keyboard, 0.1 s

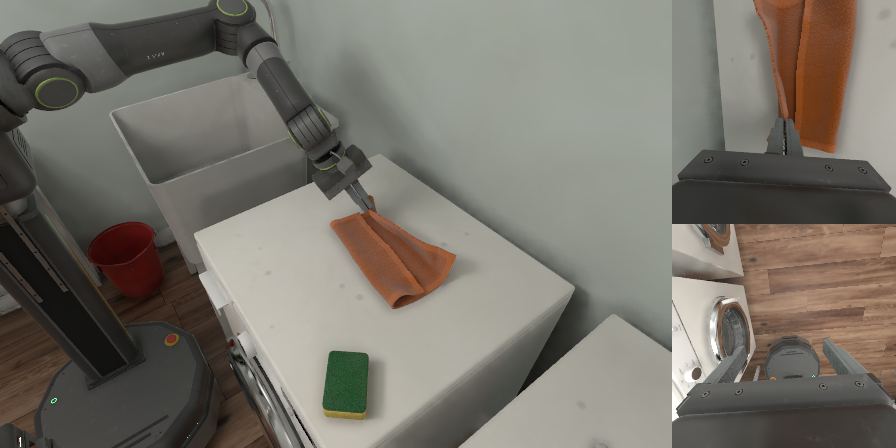R -387 529 122, 0 100 0, -83 0 -56, 110. L 36 556 674, 50 87 -4, -81 44 -39, 2. Camera 627, -3 67 74, 100 5 0

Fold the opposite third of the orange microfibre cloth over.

L> a16 f3 s6 x2
